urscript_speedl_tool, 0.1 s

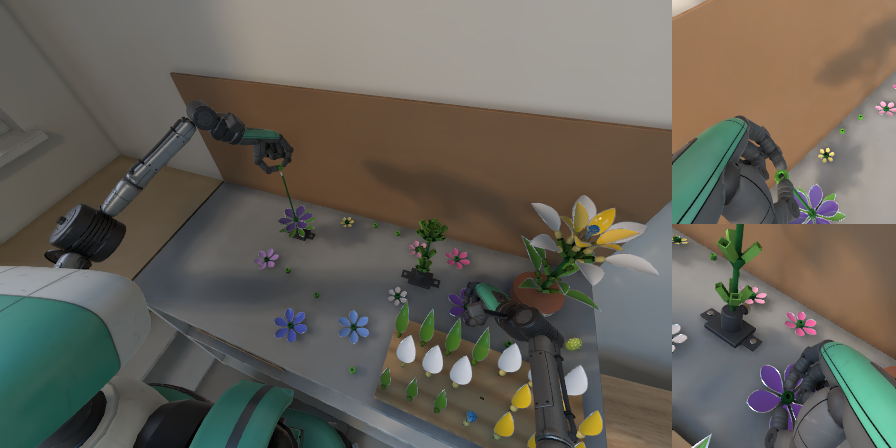R 252 739 316, -30 95 7, 20 -1 98, 11, tips 18 28 106, 17 66 108, 6 44 74, -10 40 66, -22 39 60. L -190 493 607, 23 95 -23, -69 -1 -72, 3, tips 17 -33 106, 19 -59 108, 6 -45 65, -10 -42 57, -21 -41 52. Base. Camera 761, -7 76 64, 100 10 0

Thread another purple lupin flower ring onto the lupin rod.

speedl(in_tool([-0.041, 0.064, 0.032, 0.00, 0.00, 0.00]), a=5) # right
rq_move(226) # right
set_thumb([0.000, 0.000, 0.000]) # right
set_index([0.000, 0.000, 0.000]) # right
set_middle([0.000, 0.000, 0.000]) # right
set_ring([0.000, 0.000, 0.000]) # right
set_little([0.000, 0.000, 0.000]) # right
speedl(in_tool([-0.009, 0.003, 0.042, 0.00, 0.00, 0.00]), a=5) # left
rq_move(255) # left
set_thumb([0.000, 0.000, 0.000]) # left
set_index([0.000, 0.000, 0.000]) # left
set_middle([0.000, 0.000, 0.000]) # left
set_ring([0.000, 0.000, 0.000]) # left
set_little([0.000, 0.000, 0.000]) # left
set_base([0.000, 0.000, 0.00])
